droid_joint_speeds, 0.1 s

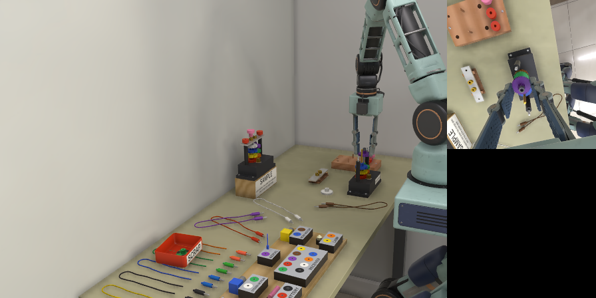R joints 29 29 -27 112 18 43 24, 313 -348 800, 0 0 -100, -100 1 0, 35. Torso joints 236. Base. Camera -141 1310 1358, 49 -82 -31, -86 -50 -5

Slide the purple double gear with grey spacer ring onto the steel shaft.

[0.05, 0.10, 0.06, 0.03, 0.07, -0.12, -0.06, 0.81, 0.000, 0.000, 0.000, 0.00]
